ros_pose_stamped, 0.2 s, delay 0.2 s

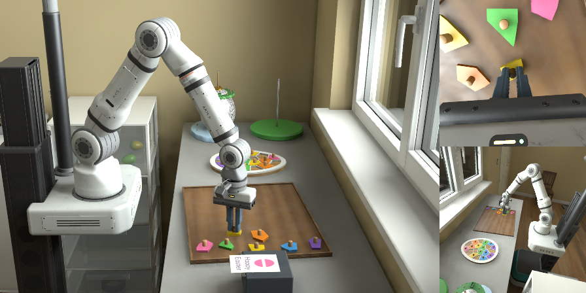R 474 -187 31, 0 0 -100, -93 37 0, 11. Camera 407 -1610 809, 2 94 -35, 100 -2 0
pose: {position: {x: 0.4739, y: -0.1875, z: 0.0309}, orientation: {x: -0.559, y: 0.829, z: -0.001, w: 0.001}}
gripper: {position: 0.0107}

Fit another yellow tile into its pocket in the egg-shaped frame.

pose: {position: {x: 0.4793, y: -0.1517, z: 0.0729}, orientation: {x: -0.534, y: 0.846, z: -0.001, w: 0.001}}
gripper: {position: 0.0000}
